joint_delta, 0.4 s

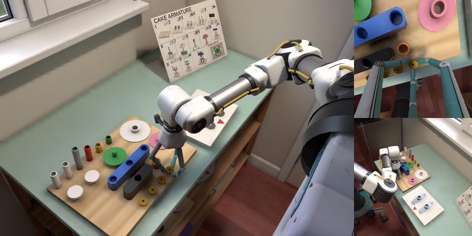R joints 54 59 -86 128 58 -81 -151, 407 -218 37, 0 0 -100, -74 -68 0, 24, tips 0 -18 200, 16 10 200, -17 9 199. Torso joints 427. Base. Camera 86 277 830, 39 -62 -69, -81 -58 7

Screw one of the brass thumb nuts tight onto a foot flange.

R500500500500500500500484t500507497i492495496m512494497
